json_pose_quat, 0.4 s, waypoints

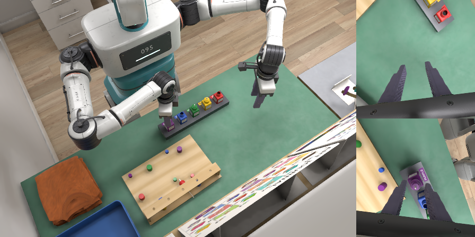R 307 -19 108, 0 0 -100, -84 54 0, 42. L 455 293 196, 0 0 -100, -88 48 0, 45. Base. Camera 836 -251 1178, -42 22 -88, 51 86 -3
{"right": {"position": [0.307, -0.019, 0.108], "rotation": [0.001, -0.480, 0.877, 0.001], "gripper": 0.042}, "left": {"position": [0.455, 0.293, 0.196], "rotation": [0.001, 0.508, -0.861, 0.002], "gripper": 0.045}, "base": [0.000, 0.000, 0.000]}

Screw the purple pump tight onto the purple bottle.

{"right": {"position": [0.307, -0.019, 0.091], "rotation": [0.001, -0.480, 0.877, 0.000], "gripper": 0.002}, "left": {"position": [0.455, 0.292, 0.196]}}
